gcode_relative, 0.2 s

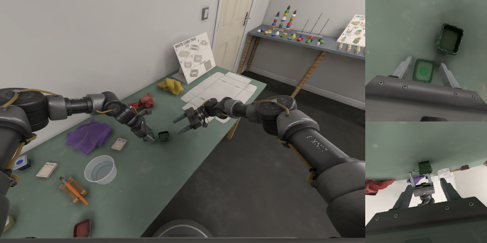R 599 29 78, -26 87 -42, -96 -29 0, 69. L 592 177 18, 12 -41 -91, -96 -29 0, 70. Base. Head 0 48. Camera 129 0 641, 67 0 -74, 0 -100 0

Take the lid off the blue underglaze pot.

G4 P0
